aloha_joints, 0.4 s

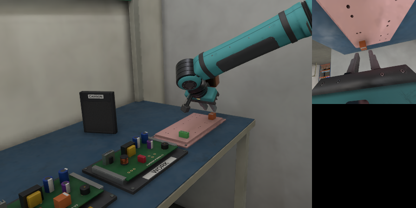R joints 7 4 113 -46 77 115, 613 -225 69, -19 -69 -70, 96 -27 0, 27. Camera 420 795 391, 36 -89 -28, -93 -37 -4
[0.120, 0.066, 1.964, -0.808, 1.350, 2.007, 0.25]

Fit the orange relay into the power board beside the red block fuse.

[0.134, 0.068, 1.974, -0.814, 1.333, 2.008, 0.25]
